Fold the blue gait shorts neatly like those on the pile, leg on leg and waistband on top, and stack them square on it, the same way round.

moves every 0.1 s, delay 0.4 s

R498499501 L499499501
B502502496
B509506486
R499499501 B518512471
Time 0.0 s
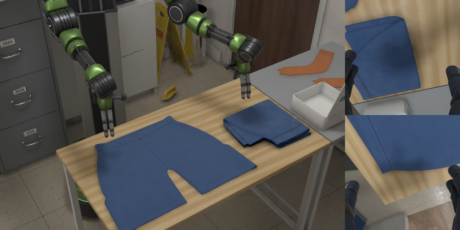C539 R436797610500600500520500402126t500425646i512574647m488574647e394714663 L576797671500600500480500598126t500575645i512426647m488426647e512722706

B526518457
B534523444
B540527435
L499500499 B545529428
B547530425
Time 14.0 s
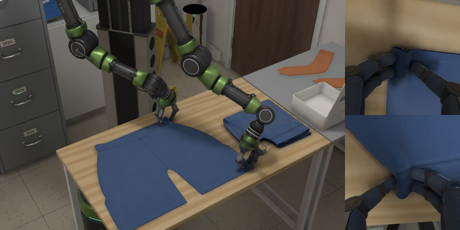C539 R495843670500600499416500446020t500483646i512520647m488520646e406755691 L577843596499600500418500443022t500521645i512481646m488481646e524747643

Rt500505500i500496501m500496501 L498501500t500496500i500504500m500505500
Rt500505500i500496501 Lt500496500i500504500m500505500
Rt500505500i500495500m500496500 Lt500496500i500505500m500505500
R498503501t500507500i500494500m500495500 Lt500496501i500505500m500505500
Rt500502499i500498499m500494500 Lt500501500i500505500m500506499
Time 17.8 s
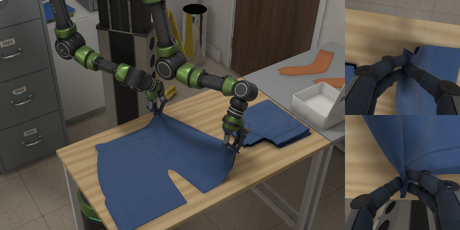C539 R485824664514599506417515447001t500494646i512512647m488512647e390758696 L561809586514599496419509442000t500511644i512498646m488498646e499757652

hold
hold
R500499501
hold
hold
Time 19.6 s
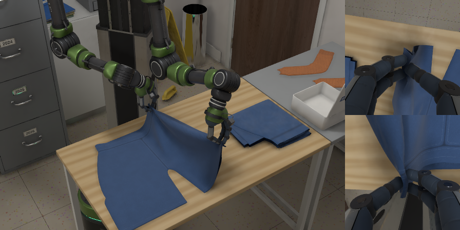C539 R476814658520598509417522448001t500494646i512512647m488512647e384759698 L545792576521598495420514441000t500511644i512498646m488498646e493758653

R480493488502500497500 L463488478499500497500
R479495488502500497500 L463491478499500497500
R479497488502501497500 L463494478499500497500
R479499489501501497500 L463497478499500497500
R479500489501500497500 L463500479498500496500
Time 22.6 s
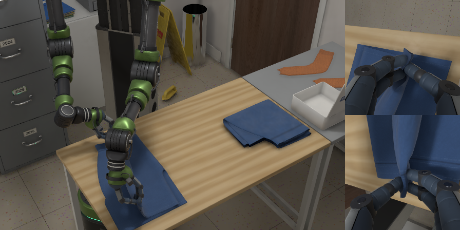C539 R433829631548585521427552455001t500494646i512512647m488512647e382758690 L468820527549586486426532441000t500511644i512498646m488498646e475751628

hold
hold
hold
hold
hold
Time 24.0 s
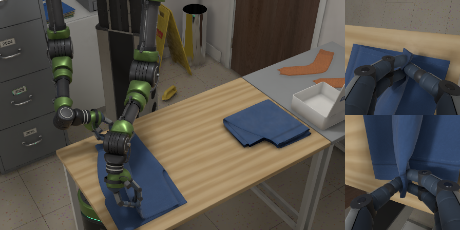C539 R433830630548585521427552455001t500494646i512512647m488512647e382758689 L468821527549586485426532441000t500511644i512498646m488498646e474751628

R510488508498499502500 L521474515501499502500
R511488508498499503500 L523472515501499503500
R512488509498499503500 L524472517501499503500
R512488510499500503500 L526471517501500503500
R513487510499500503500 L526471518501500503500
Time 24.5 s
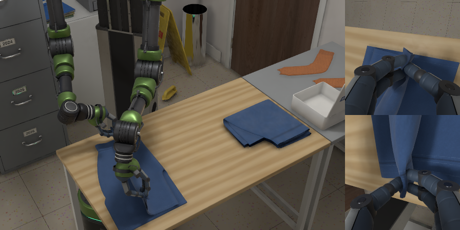C539 R437826633545587520426549455001t500494646i512512647m488512647e382759693 L475812531546588486425530441000t500511644i512498646m488498646e478754634

R514486510498500503500 L526470518501500503500
R515486510498499503500 L526470518502499504500
R515486511498500503500 L527471518502499504500
R515486511498500504500 L527472518502499504500
R515487511498500504500 L528474519501500503500
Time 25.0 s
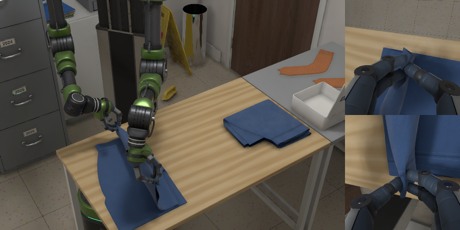C539 R442821636541589519424545453000t500494645i512512647m488512647e381759698 L485801538542590487424527440000t500511644i512498646m488498646e482756641

R515488511498499503500 L528477519501500503500
R515490512498499503500 L528481519501500503500
R515491512 L527485519501499503500
R514492511499500503500 L527488519501499503500
R514492511499500502500 L526490518501500503500
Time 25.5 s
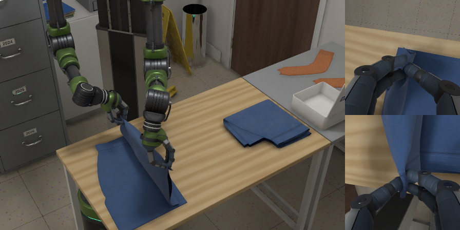C539 R448816640535592516422539451000t500494645i512512647m488512647e380759701 L496790545537592489423524441000t500511644i512498646m488498646e485757644

R514493510499500502500 L526491518501500502500
R513494510499500502500 L525493517501500502500
R512495509499500502500 L523494516
R511496509499500502500 L521495515501500502500
R510497508 L519496514
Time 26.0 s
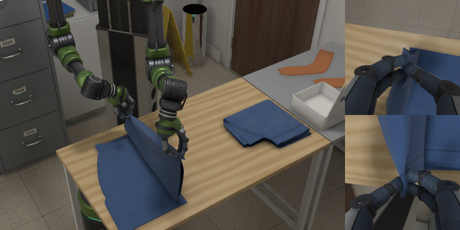C539 R454812644532594515420535450000t500494645i512512647m488512647e380759702 L508784552532594491422521441000t500511644i512498646m488498646e487757647

R509497507499500501500 L517497513
R506498505 L511498509
hold
hold
hold
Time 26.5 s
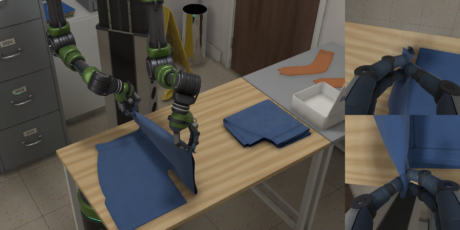C539 R459811647529595513420532450000t500495645i512512647m488512647e380759702 L517783558530595492422519441000t500511644i512498646m488498646e489758649

hold
hold
hold
hold
R499499502
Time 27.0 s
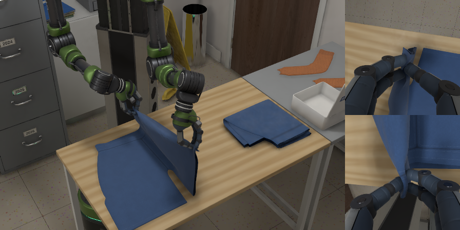C539 R461811648528595513419531450000t500495645i512512647m488512647e380759702 L519782560530595492422519441000t500511644i512498646m488498646e489758650

hold
hold
hold
hold
hold
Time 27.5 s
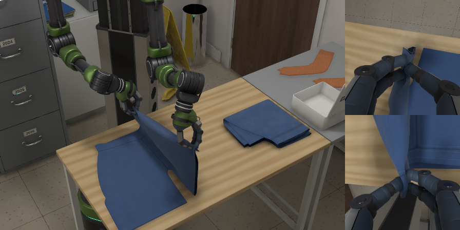C539 R461811648529595513419531450000t500495645i512512647m488512647e380759702 L519782560530595492422519441000t500511644i512498646m488498646e489758650

hold
hold
hold
hold
hold
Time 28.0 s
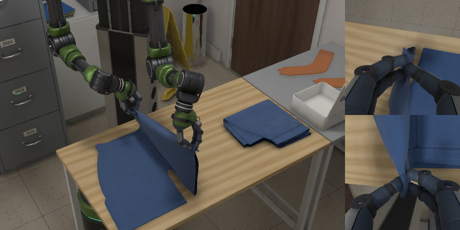C539 R461811648529595513419531450000t500495645i512512647m488512647e380759702 L519782560530595492422519441000t500511644i512498646m488498646e489758650

hold
hold
hold
R498500500 L497499499
R496500499500500499500 L494500497
R494500497 L491500494499500499500
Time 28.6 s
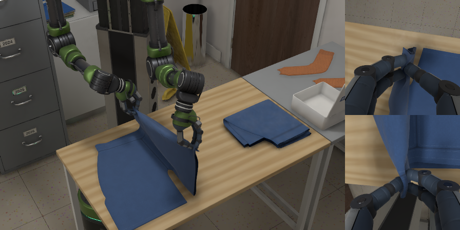C539 R461811648529595513419531450000t500495645i512512647m488512647e380759702 L519782560530595492422519441000t500511644i512498646m488498646e489758650

R493500497501500498500 L489501493
R492501496 L487502493499500498500
R492501496501500498500 L486503492499500498500
R491501496 L486503492499500498500
R491502495501500498500 L485504491499500498500
R490503495501500498500 L484505490498500498500
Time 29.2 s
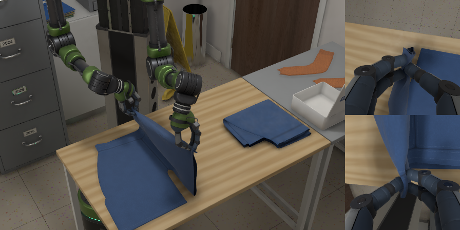C539 R459811647530595513420532450000t500495645i512512647m488512647e380759702 L517783558530595492422520441000t500511644i512498646m488498646e489758649

R490504495501500498500 L482507489
R489505495501501498500 L481509488498500498500
R489506495501500498500 L481511488499500498500
R489507495501500497500 L481512488498501497500
R489508495501500497500 L480514488498501497500
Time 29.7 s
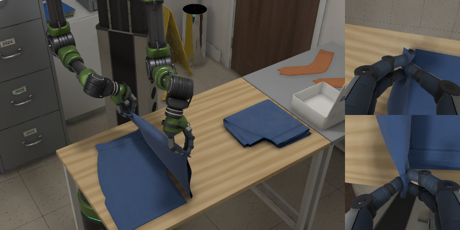C539 R456812645532594515421535450000t500495645i512512647m488512647e380759702 L511785554533594491423521441000t500511644i512498646m488498646e488758649

R488509494501501497500 L479516488498501497500
R488510494501500497500 L479518488498500498500
R487510494501500498500 L479520488498500498500
R488511494501500498500 L479522488498500497500
R488511493501500497500 L479524488
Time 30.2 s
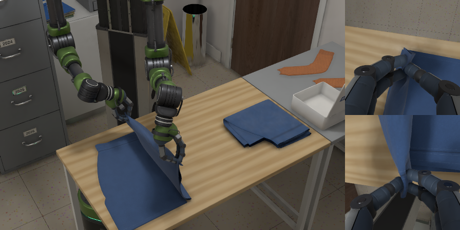C539 R452814642536592516422539451000t500494645i512512647m488512647e380759701 L504790548536592489423523440000t500511644i512498646m488498646e486757648

R488512493501500497500 L479525488498501497500
R488511493501500497500 L479525488498501497500
R488511494501501497500 L478525488498501497500
R488512495502501498500 L479524488
R488512495502500498500 L479523488498500498500
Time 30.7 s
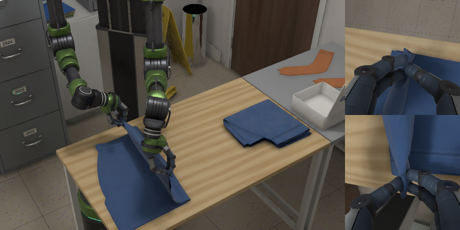C539 R447819639539590518423543452000t500494645i512512647m488512647e381759700 L495799543540591487424525440000t500511644i512498646m488498646e484757646

R489511494501500498500 L479523489498500498500
R489511494501500497500 L479523489498500497500
R489511495501500497500 L480522488498501497500
R489511496501500497500 L480521489
R490511495501500498500 L481521489498501498500
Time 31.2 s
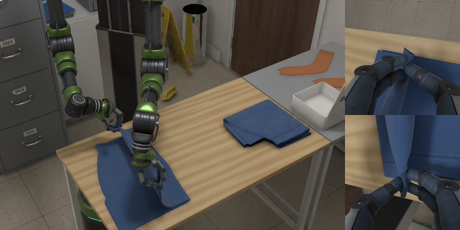C539 R442824636543588520425547454000t500494645i512512647m488512647e381759697 L487809537543589485424527440000t500511644i512498646m488498646e482756642

R491510495501501498500 L481520489498501498500
R491510496501500498500 L483520490
R491510497501500498500 L483519490498500498500
R492510497501500498500 L484518491498500498500
R492509497501500498500 L485517491498501498500
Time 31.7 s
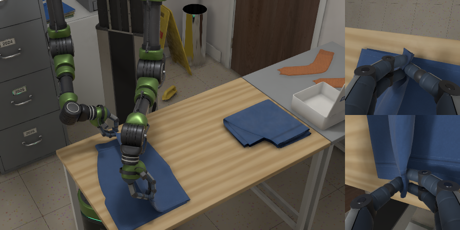C539 R438828633547586521427551455000t500494645i512512647m488512647e382759693 L478819532546587483425528440000t500511644i512498646m488498646e479755637

R493509497501500498500 L486516492499501498500
R493508497501500498500 L487516492499501498500
R493508498501500498500 L487515493499500498500
R493508498501500498500 L488514493498500498500
R494508498501500498500 L489513493498500498500
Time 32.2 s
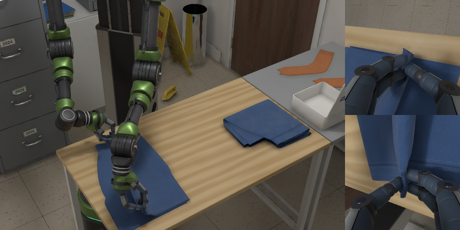C539 R435833631549584522428554456000t500494645i512512647m488512647e382758688 L472828528549585481426530440000t500511644i512498646m488498646e476752631

R495507499501500498500 L490512494
R495507499 L491510494499501498500
R495506499501500499500 L491510494
R496505499501500499500 L493508494
R496505500 L493507495499500499500
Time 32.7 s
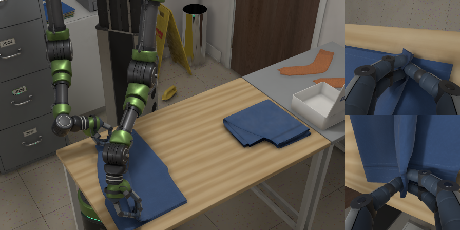C539 R432836629552582523430557457000t500494645i512512647m488512647e382757683 L466834525552583480426531440000t500511644i512498646m488498646e472749623

L496504497
hold
R500500502500500500500
hold
hold
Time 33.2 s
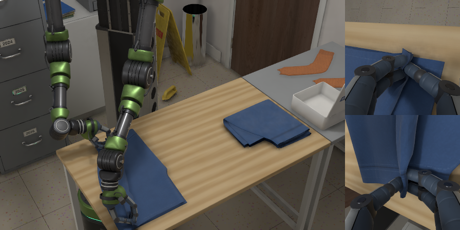C539 R430839628554581524431559458000t500494645i512512647m488512647e382756679 L463839522553582479427532440000t500511644i512498646m488498646e469744616

L501499500499500500500
hold
hold
hold
Rt500522487i500481492m500482492 Lt500482491i500514492m500514492
R499499502t500506495i500493496m500494496 L500498499t500495496i500500497m500500497
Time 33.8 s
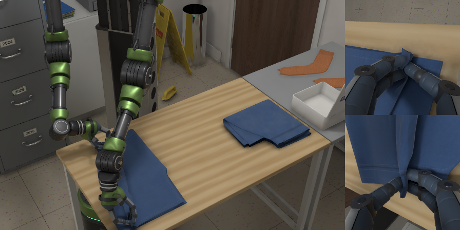C539 R430839628554581524431559458000t500494645i512512647m488512647e382756679 L462840522553582479427532440000t500511644i512498646m488497646e468743615

R499498502t500487499i500507499m500507499 Lt500509501i500484501m500485501
R499497502t500481500i500511500m500512500 Lt500515502i500480501m500480501
R499497501t500480501i500513500m500514501 L500498500t500516503i500478501m500480501
R499497500t500487501i500508501m500509501 Lt500509502i500488501m500488501
R499497500t500496500i500503500m500504500 Lm500495500
R499497501m500501500
R499497501 L499498501t500499500m500501500
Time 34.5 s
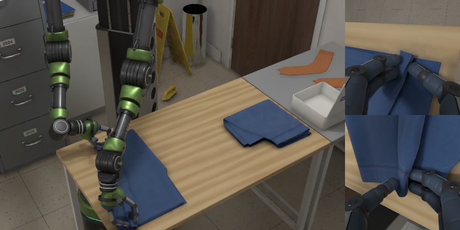C539 R430839628554581524431559458020t500482645i512519646m488518646e382756679 L462840521553582478427532440019t500520645i512484646m488483646e468743614

R499497501t500501500
R499497500 Li500501500
R499497500
hold
hold
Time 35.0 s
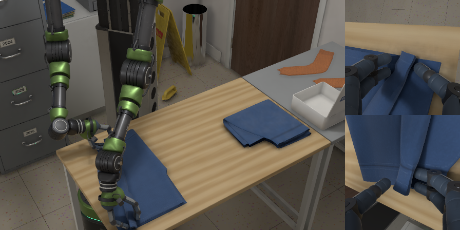C539 R429838628554581524431559458033t500474645i512524647m488524647e382756680 L462840521553582478427532440033t500525646i512475647m488476646e468743614

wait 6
R502500502498500503500t500491500i500509500m500509500 L501499501500500503500t500508500i500492500m500492500
R503501503496499507500t500488500i500512500m500512500 L502500501499499506500t500512500i500488500m500488500
R504501504495499510500 L503500501499499508500
R504501503494499512500 L502500501499498509500
R503501502494499513500 L502500500499499510500
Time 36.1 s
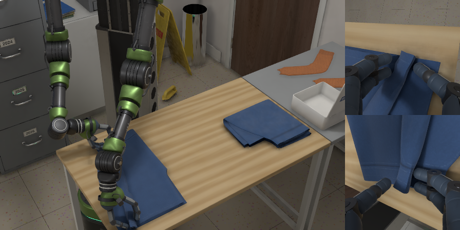C539 R429837628554581524431559458033t500475645i512524647m488524647e381756680 L462839521553582478427532440032t500525646i512476647m488476647e467743614

R502502502493500513500 L501500499499499510500
R500502501493500514500 L500500499499499510500
R498503501492500514500 L500499499498499510500
R498503500491499515500 L500499500498499510500
R498504501491499516500 L501498501498499510500
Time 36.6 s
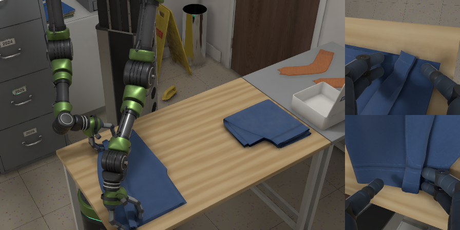C539 R430838629542589519425546454055t500463645i512536647m488535647e382758686 L462840521545587479425524438054t500536646i512465647m488465647e471745617

R499503501491500516500 L501497500498499509500
R499503501491500515500 L501498501498500509500
R499501500492500513500 L500497501497500508500
R499500499494500510500 L500497501497500507500
R498498499495500508500 L499496500497500507500
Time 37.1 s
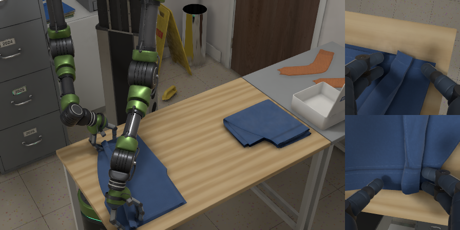C539 R429840628523597509417524449056t500463645i512536647m488536647e382758692 L462840520532592477423511437055t500537646i512465647m488464647e474747619

R497498499496500507500 L497497499497500506500
R495498498497500506500 L496497498497500506500
R494498497497499506500 L495497498497500506500
R493497496498499506500 L494497497497500506500
R492497495498499505500 L492497497497500506500
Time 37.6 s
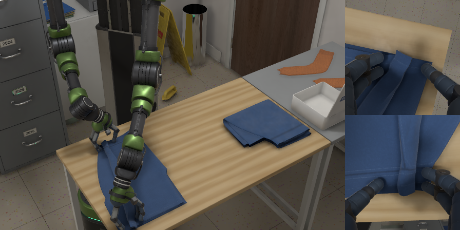C539 R429840628505600499415503448056t500463645i512536647m488536647e382759696 L462840520522594474423501437055t500537646i512464647m488464647e477749622

R491497495498499505500 L491497496497500505500
R490498494498499504500 L490497496498500505500
R490498494498499504500 L489497495498500505500
R490498493499499503500 L488497495498500505500
R489498493499499503500 L488497495498500504500
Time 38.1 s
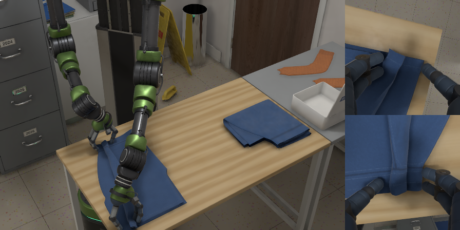C539 R426840626496600495416494447056t500463645i512536647m488536647e382759696 L460839519513595470423491437055t500537646i512464647m488464647e477749623

R489499493499498503500 L488497495498500503500
R488499493 L488497495498500503500
R489499492 L488497495498500503500
R489498492500499501500 L488497495
R490498493500499501500 L489497495499500502500
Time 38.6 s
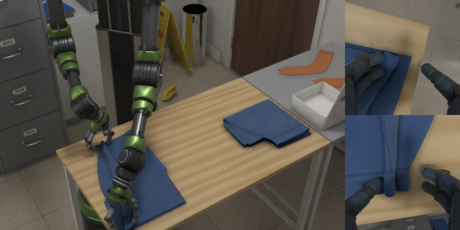C539 R422839623491599493417489446056t500463645i512536647m488536647e382759695 L455838516507594468424484437055t500537646i512464647m488464647e477748621

R492499495 L492498497
hold
hold
hold
hold
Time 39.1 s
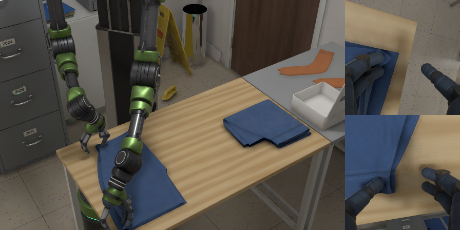C539 R417838619489599492418486444056t500463645i512536647m488536647e383759693 L450837514504594466425480437055t500537646i512464647m488464647e475746618

R500496502 L499496501
R499493502 L499493501
R499489502 L497488500
R498486502 L497485501
R498482502 L496481500
R497480502 L495479501
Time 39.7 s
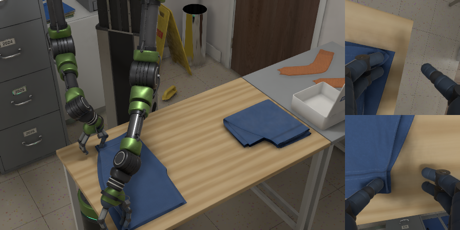C539 R416838619489599492418486444056t500463645i512536647m488536647e383758693 L449837513503594465425479438055t500537646i512464647m488464647e475746618

R497479502 L495478500
R497479503 L495478500
R497480503 L495480500
R498482503 L495481501
R498485502 L496484500
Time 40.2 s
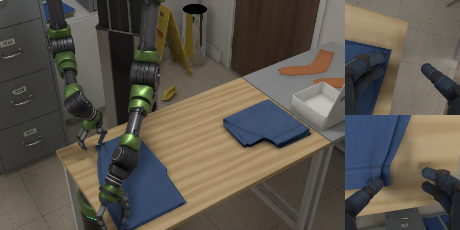C539 R416832619489599492418486444056t500463645i512536647m488536647e382759695 L448831513503594465425479438055t500537646i512464647m488464647e475748621

R498489501 L497487500
R499493501
hold
hold
hold
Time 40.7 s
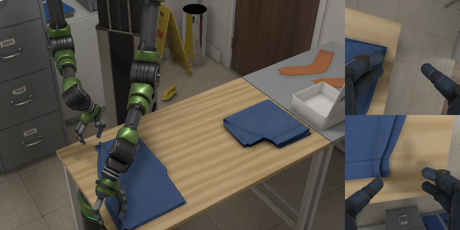C539 R415825620489599492418486444056t500463645i512536647m488536647e381759697 L446823512503594465425479438055t500537646i512464647m488464647e475749624

hold
B499498505
B498494514
B497490526
B495486536
B494482546
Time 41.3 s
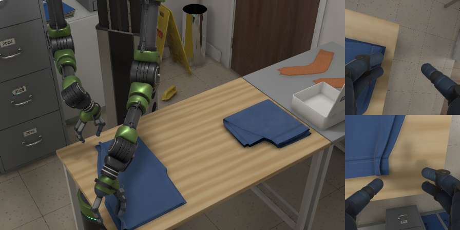C539 R414823620489599492418486444056t500463645i512536647m488536647e381759697 L446822512503594465425479438055t500537646i512464647m488464647e475749624

B493478554
L499498502 B492474562
B491472569
B491470575
B491468579
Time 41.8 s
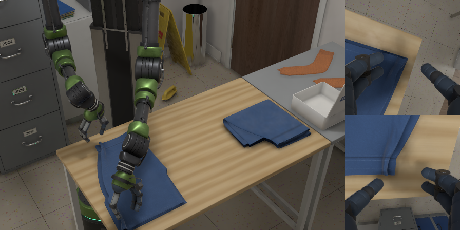C539 R419823622489599491426486434056t500463645i512536647m488536647e377759695 L463822519507594466433479429055t500537646i512464647m488464647e478749632

B490467582
B490466584
B490466584
B490467582
B491469579
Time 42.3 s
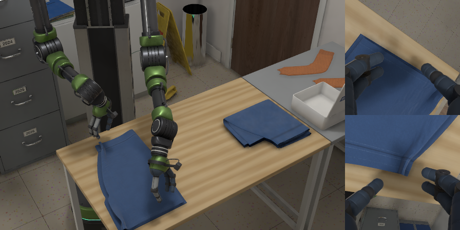C539 R427823628492599489445486417056t500463645i512536647m488536647e368759688 L496822540516594469454479414055t500537646i512464647m488464647e481749652

B491470574
B492472569
B492475562
B493478555
B494482546
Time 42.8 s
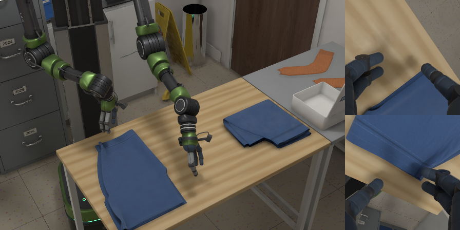C539 R434823637496599487472486405056t500463645i512536647m488536647e360759677 L526821574524594475481479404055t500537646i512464647m488464647e479749677

B495486536
B496490525
B498494515
hold
hold
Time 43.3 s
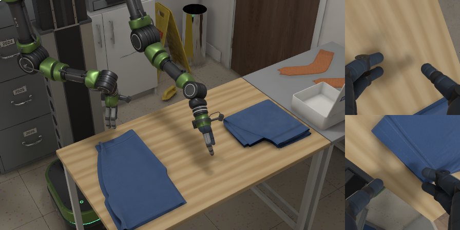C539 R437823645499599486492486401056t500463645i512536647m488536647e357759668 L540821601529594480501479402055t500537646i512464647m488464647e472749693

hold
hold
hold
hold
hold
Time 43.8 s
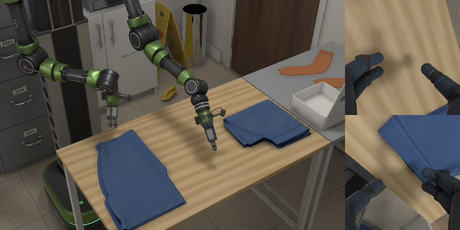C539 R437823646499599486496486401056t500463645i512536647m488536647e356759666 L542822606529594482505479402055t500537646i512464647m488464647e471749697

hold
hold
R496499498496494498500 L498499502502508500500
R493499496493488495500 L496499505503517499500
R490499494490483494500 L495499506505524498500
R489499494488481494500 L494498507505527498500
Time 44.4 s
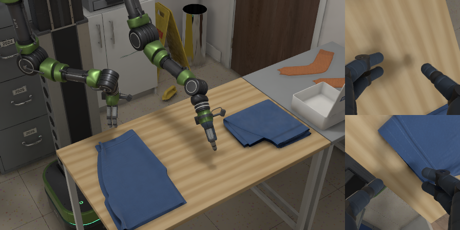C539 R437823646499599486496486401056t500463645i512536647m488536647e356759666 L542822606529594482505479402055t500537646i512464647m488464647e470749697

R489500493487480495500 L494498507505528498500
R489500493487480496500 L494499507505528498500
R490500492488480497500 L494500507505528498500
R490500493488480498500 L493500508505529497500
R490499493488480499500 L492499508505530497500
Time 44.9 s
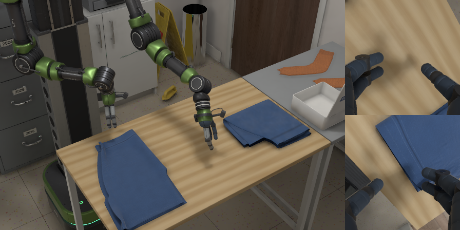C539 R435823644509597476513475404056t500463645i512536647m488536647e351759668 L541822608526594480479485403055t500537646i512464647m488464647e472749697

R490500493488480500500 L492499508504531496500
R490499492488481502500 L491499509505531496500
R490500492488480503500 L491500509505531495500
R491500492489480505500 L491499509505531494500
R491500493489480506500 L490500509505532494500
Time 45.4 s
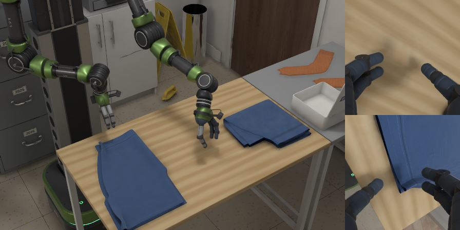C539 R431823640521591464538458417056t500463645i512536647m488536647e344759670 L538822611521595476441493420055t500537646i512464647m488464647e476747696

R492500492490480507500 L490499509505533493500
R491499493491479509500 L490499509506533492500
R492499492492479510500 L489500510506534491500
R491499492493479511500 L488500511506534490500
R491500491494478512500 L488500511506535490500
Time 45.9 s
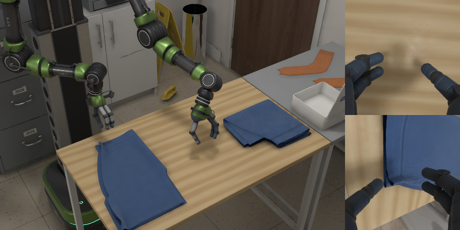C539 R428823637528586457561449439056t500463645i512536647m488536647e340758671 L535822614517595474411504454055t500537646i512464647m488464647e480745694

R491500491495478513500 L487500511505535489500
R491500490495477514500 L487499511505535488500
R491500490496476514500 L486500512505536488500
R491500491496476514500 L486499512505536487500
R491500491497475514500 L485500512505536487500
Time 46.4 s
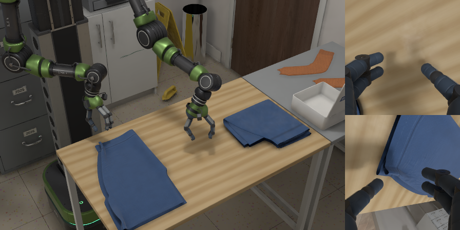C539 R425823633529586457583455467056t500463645i512536647m488536647e339758670 L530822618518595473402519502055t500537646i512464647m488464647e479744693

R492500492498475515500 L485500512505536486500
R492500492498474515500 L484500513505536486500
R494499493498474514500 L483500513506536486500
R495499493499474513500 L483500513506536486500
R497500494499475513500 L483500512507536486500
